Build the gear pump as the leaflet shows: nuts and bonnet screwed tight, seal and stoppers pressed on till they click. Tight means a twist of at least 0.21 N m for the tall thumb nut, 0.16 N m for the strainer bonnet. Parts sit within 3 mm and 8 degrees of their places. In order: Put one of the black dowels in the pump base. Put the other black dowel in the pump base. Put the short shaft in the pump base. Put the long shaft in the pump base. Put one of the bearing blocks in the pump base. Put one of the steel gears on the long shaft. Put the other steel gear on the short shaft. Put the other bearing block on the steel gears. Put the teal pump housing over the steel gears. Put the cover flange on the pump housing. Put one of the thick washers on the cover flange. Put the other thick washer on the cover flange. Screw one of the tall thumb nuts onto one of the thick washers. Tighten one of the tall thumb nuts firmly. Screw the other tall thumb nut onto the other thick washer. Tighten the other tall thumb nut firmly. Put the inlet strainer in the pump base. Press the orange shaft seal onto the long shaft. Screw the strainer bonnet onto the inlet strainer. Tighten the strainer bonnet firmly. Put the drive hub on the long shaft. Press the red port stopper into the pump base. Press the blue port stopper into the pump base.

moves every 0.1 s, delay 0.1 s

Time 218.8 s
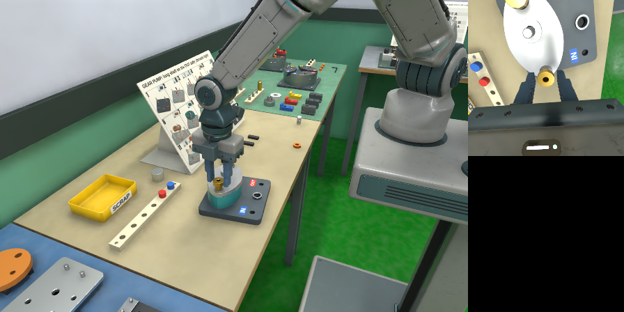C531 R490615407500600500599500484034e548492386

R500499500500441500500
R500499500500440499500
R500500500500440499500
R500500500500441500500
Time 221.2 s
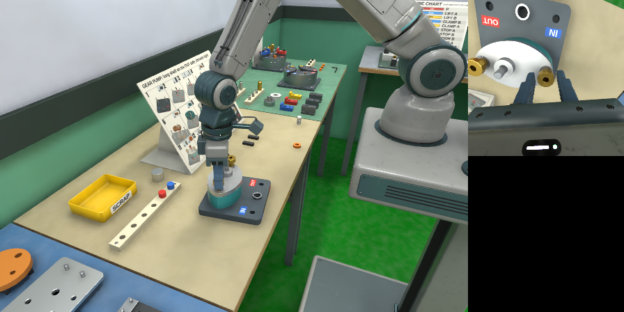C531 R490614407500600500513500401034e538490443

R500500500500486500500
hold
hold
hold
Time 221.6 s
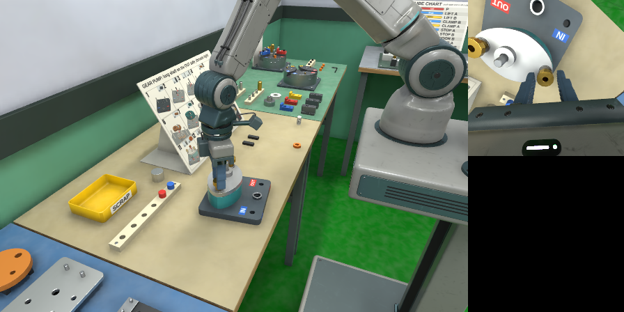C531 R490614407500600500525500403034e538490443

R500500500500509500483
R500500500500520500500
R500500500500537500500
R501500500500551500500
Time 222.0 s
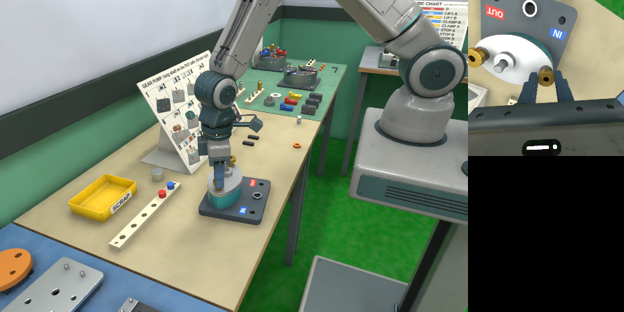C531 R490614407500600500497500400026e538489440

R501500500500558500500
R501500500500559500500
R501500500500559500500
R501500501500560500500
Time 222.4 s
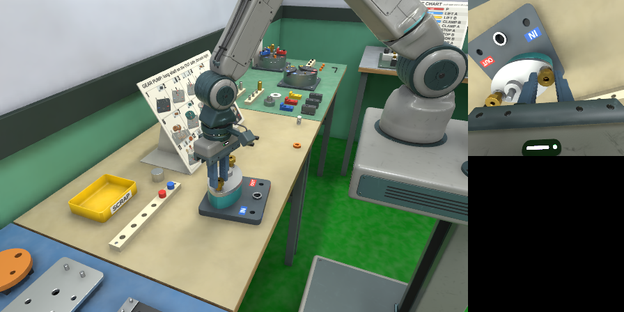C531 R490614407500600499423499436026e540486431

R501500501500560500500
R501500501500560500500
R501500501500559500500e504497475
R502500501500559500500
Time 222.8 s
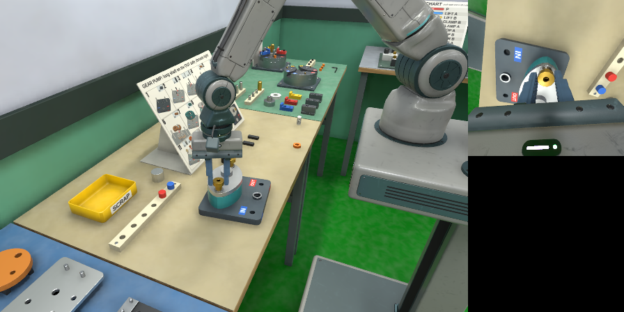C531 R490614406500600499402500517026e541485422

R502500501500560499500
R502500501500560499500
R502500501500559499500
R503500501500559499500
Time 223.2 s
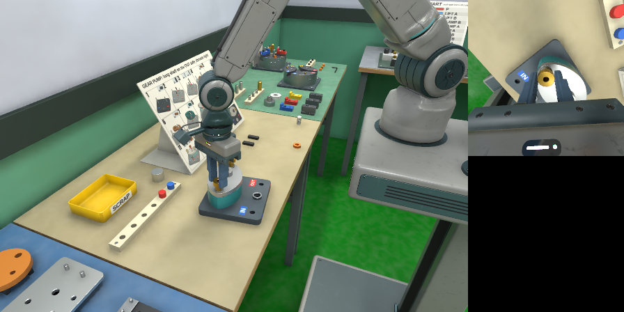C531 R490614407499600499459500591026e543485413

R503500501500560499500
R503500501500560499500
R503500501500559499500e505505474
R503500500500559499500
